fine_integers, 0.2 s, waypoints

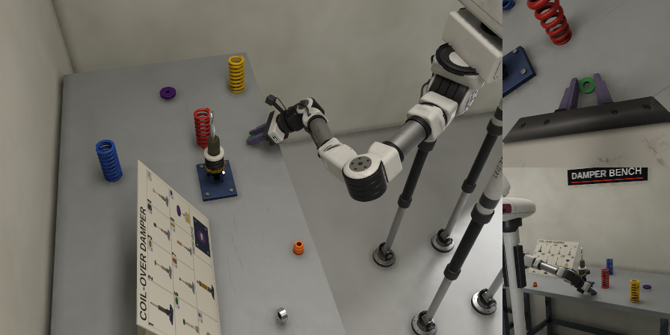R 694 -277 796, 66 -40 -63, -52 -86 0, 29. Base. Camera 1057 861 1937, -20 -65 -73, -95 30 0
69422,-27707,79585,25448,-7104,12143,2881,0,0,0

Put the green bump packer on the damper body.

69577,-27546,81686,25451,-7104,12136,1789,1,3,0
